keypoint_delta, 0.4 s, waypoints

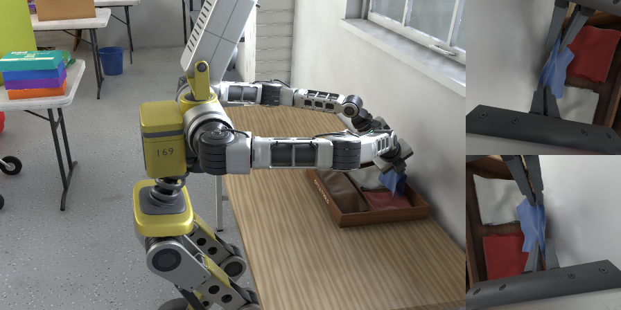R 537 738 1299, 49 73 47, 78 -61 13, 9. L 522 728 1388, 62 76 -18, -78 61 -13, 3. Base. Camera 866, 0 47 89, 100 0 0

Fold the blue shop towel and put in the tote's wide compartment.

R524508503520486504510489502 L524510504521486505512489503 B500500500
